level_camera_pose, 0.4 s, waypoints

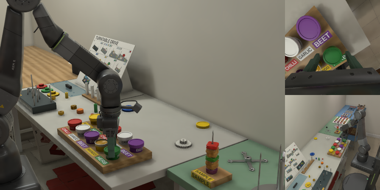R -113 568 1181, -1 100 -1, 1 -1 -100, 74. Base. Camera 629, -1 31 95, 100 2 0
R472642545499600499501499400074 B500500500

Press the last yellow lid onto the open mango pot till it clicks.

R483632555502600500508500400074
